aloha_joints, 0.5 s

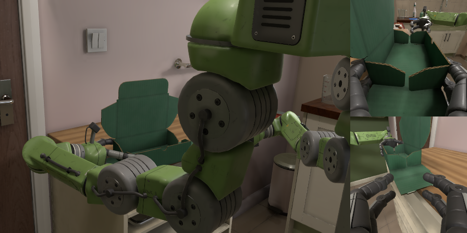R joints 36 -3 67 27 129 -134 48, 544 -240 906, 34 92 -18, 94 -35 0, 51, tips 19 -34 146, 18 34 146, -18 34 147, -18 -34 147. L joints 16 11 56 24 124 -129 44, 581 94 905, 5 -97 -23, -100 -5 -1, 122, tips 18 67 147, 18 -71 144, -18 -73 144, -18 67 146. Torso joints 605. Base. Camera -285 562 1327, 77 -57 -29, -58 -81 5
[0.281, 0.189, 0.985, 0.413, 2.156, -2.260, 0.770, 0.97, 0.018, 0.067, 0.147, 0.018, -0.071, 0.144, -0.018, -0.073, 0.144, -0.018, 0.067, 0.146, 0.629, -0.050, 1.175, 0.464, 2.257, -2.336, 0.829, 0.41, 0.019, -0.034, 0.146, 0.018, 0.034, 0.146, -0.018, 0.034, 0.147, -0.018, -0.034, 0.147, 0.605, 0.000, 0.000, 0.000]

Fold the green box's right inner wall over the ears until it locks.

[0.284, 0.187, 0.987, 0.413, 2.161, -2.263, 0.771, 0.85, 0.018, 0.045, 0.150, 0.018, -0.039, 0.149, -0.017, -0.040, 0.149, -0.017, 0.031, 0.149, 0.662, -0.157, 1.194, 0.514, 2.238, -2.324, 0.784, 0.40, 0.019, -0.034, 0.146, 0.018, 0.033, 0.146, -0.018, 0.033, 0.147, -0.018, -0.033, 0.147, 0.605, 0.000, 0.000, 0.000]
